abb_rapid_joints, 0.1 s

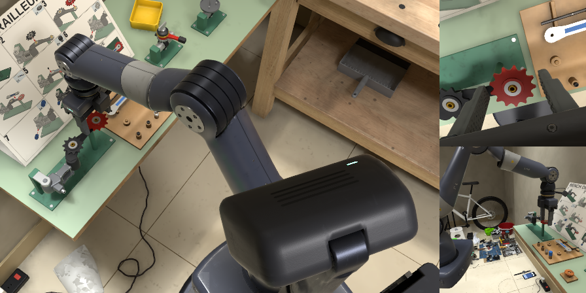R joints -20 41 68 0 71 -2, 554 178 108, 0 0 -100, 37 -93 0, 64. Torso joints 420. Base. Camera -107 352 1147, 37 -31 -87, -56 -83 6
MoveAbsJ [-19.8,41.0,67.8,0.1,71.3,-2.3], vmax, fine, tool0;
g_MoveTo 63.8;
Set_torso [419.7];
Set_base [0.0,0.0,0.0];

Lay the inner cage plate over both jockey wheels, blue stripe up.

MoveAbsJ [-18.6,40.3,65.9,0.0,73.8,-3.4], vmax, fine, tool0;
Set_base [0.3,-0.1,0.0];
